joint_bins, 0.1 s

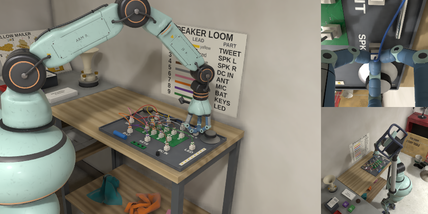R joints 28 53 79 4 43 -2, 520 -279 25, 1 0 -100, 88 -48 1, 4, tips 0 -13 133, 13 8 134, 2 0 130. Torso joints 306. Base. Camera -412 -900 603, 69 61 -39, 67 -74 2

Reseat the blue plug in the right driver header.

128 128 128 128 128 128 0 128 128 128 128 128 128 128 128 128 128 128 128 128
